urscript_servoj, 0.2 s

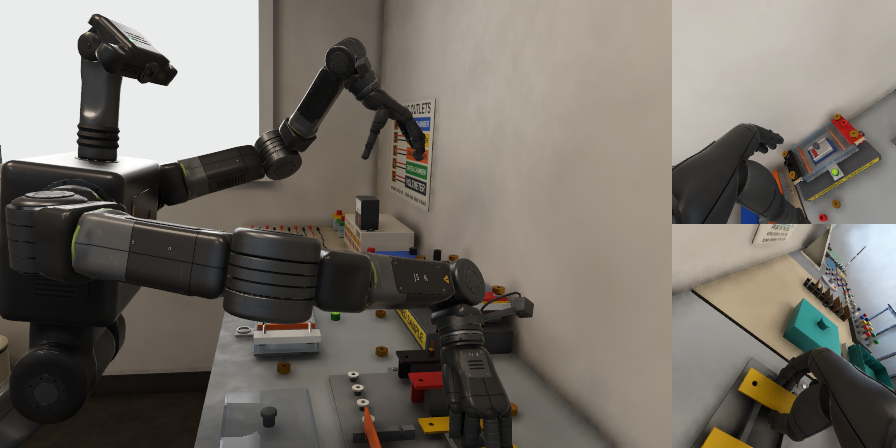R joints 96 33 -103 67 64 -98 124, 603 -349 25, 0 0 -100, 0 -100 0, 31, tips 15 23 125, 24 69 126, 7 70 125, -10 41 66, -21 39 59. L joints 108 22 -51 74 58 -109 39, 587 144 386, 0 0 -100, -100 0 0, 96, tips 15 12 123, 21 -106 124, 4 -106 125, -13 -107 122, -28 -104 102. Torso joints 220. Base. Camera 326 -903 442, 13 97 -19, 99 -13 3
servoj([1.6686, 0.5798, -1.8041, 1.1615, 1.1168, -1.7131, 2.1679]) # right
rq_move(172) # right
set_thumb([0.015, 0.023, 0.125]) # right
set_index([0.024, 0.069, 0.126]) # right
set_middle([0.007, 0.070, 0.125]) # right
set_ring([-0.010, 0.041, 0.066]) # right
set_little([-0.021, 0.039, 0.059]) # right
servoj([1.8893, 0.3783, -0.8947, 1.2970, 1.0118, -1.8951, 0.6824]) # left
rq_move(0) # left
set_thumb([0.015, 0.012, 0.123]) # left
set_index([0.021, -0.106, 0.124]) # left
set_middle([0.004, -0.106, 0.125]) # left
set_ring([-0.013, -0.107, 0.122]) # left
set_little([-0.028, -0.104, 0.102]) # left
set_torso([0.220])
set_base([0.000, 0.000, 0.0000])

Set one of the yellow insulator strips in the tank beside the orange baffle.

servoj([1.6678, 0.5797, -1.8045, 1.1613, 1.1166, -1.7124, 2.1679]) # right
rq_move(217) # right
set_thumb([0.017, 0.045, 0.119]) # right
set_index([0.023, 0.058, 0.123]) # right
set_middle([0.006, 0.062, 0.122]) # right
set_ring([-0.010, 0.041, 0.063]) # right
set_little([-0.020, 0.039, 0.056]) # right
